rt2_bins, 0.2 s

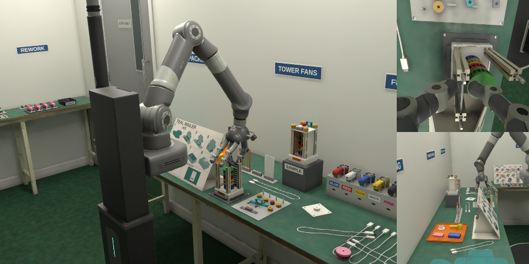R 499 5 172, -10 4 -99, -99 -1 10, 13, tips 0 -19 176, 30 124 157, 0 17 178, -30 124 157. Base. Camera -709 -1259 881, 59 75 -31, 78 -63 -4

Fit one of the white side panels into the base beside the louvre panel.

0 130 128 143 128 128 128 229 128 128 128 128 128 128 128 128 128 128 128 128 128 128 128
